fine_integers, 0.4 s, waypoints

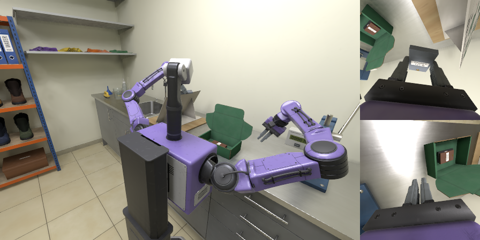R 504 -225 164, 0 47 -88, -1 88 47, 10. L 533 370 331, 53 -32 -79, 64 76 11, 54. Base. Camera -376 -427 579, 68 63 -37, 68 -73 2
50425,-22452,16373,-154,30438,7525,988,53314,37047,33051,8910,23169,-1578,5402,0,0,0

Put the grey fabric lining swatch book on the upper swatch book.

50436,-22439,16361,-157,30402,7558,994,49652,22837,24437,12857,23488,-2911,4921,2,0,0
